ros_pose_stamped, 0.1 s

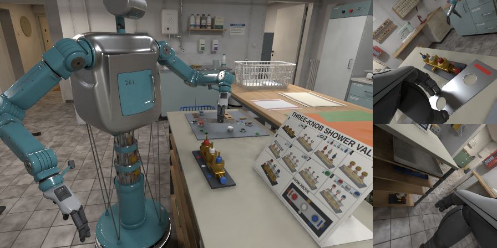R 331 -461 798, 0 0 -100, 100 0 0, 96, tips 15 -12 123, 21 106 124, 4 106 125. L 399 316 945, -1 0 -100, -48 88 0, 41, tips 14 -19 124, 23 -74 125, 6 -77 125. Base. Camera 915 -680 1337, -56 75 -36, 80 60 1
right_pose: {position: {x: 0.3308, y: -0.4607, z: 0.7981}, orientation: {x: 0.707, y: 0.707, z: -0.001, w: 0.000}}
right_gripper: {position: 0.0960}
right_thumb: {thumb_x: 0.0150, thumb_y: -0.0120, thumb_z: 0.1231}
right_index: {index_x: 0.0212, index_y: 0.1056, index_z: 0.1243}
right_middle: {middle_x: 0.0040, middle_y: 0.1063, middle_z: 0.1253}
left_pose: {position: {x: 0.3994, y: 0.3162, z: 0.9455}, orientation: {x: 0.249, y: -0.969, z: 0.001, w: 0.005}}
left_gripper: {position: 0.0412}
left_thumb: {thumb_x: 0.0144, thumb_y: -0.0191, thumb_z: 0.1241}
left_index: {index_x: 0.0232, index_y: -0.0739, index_z: 0.1250}
left_middle: {middle_x: 0.0063, middle_y: -0.0767, middle_z: 0.1252}
base: {forward: 0.0000, left: 0.0000, turn_left: 0.000}

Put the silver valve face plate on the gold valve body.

right_pose: {position: {x: 0.3307, y: -0.4607, z: 0.7981}, orientation: {x: 0.707, y: 0.707, z: 0.000, w: 0.000}}
left_pose: {position: {x: 0.4146, y: 0.2834, z: 0.9495}, orientation: {x: 0.168, y: -0.986, z: 0.003, w: 0.000}}
left_gripper: {position: 0.0263}
left_thumb: {thumb_x: 0.0160, thumb_y: -0.0339, thumb_z: 0.1212}
left_index: {index_x: 0.0229, index_y: -0.0683, index_z: 0.1242}
left_middle: {middle_x: 0.0061, middle_y: -0.0688, middle_z: 0.1233}
base: {forward: -0.0001, left: 0.0000, turn_left: 0.000}
